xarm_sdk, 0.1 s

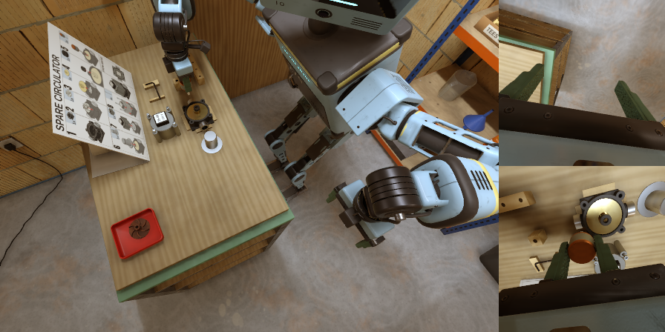R 482 -160 164, 0 0 -100, 2 100 0, 37. L 307 463 231, 0 0 -100, 0 100 0, 110. Base. Camera 589 470 838, -21 -36 -91, -89 46 3
right.set_servo_cartesian([481.6, -159.8, 164.3, -179.8, 0.0, 178.6])
right.set_gripper_position(288)
left.set_servo_cartesian([306.9, 463.1, 231.1, 179.9, 0.0, 180.0])
left.set_gripper_position(850)
base.move(0.0, 0.0, 0.0)

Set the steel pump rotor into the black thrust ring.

right.set_servo_cartesian([478.2, -124.7, 163.2, -180.0, 0.1, 178.6])
right.set_gripper_position(210)
left.set_servo_cartesian([306.8, 463.1, 231.3, 180.0, 0.1, 180.0])
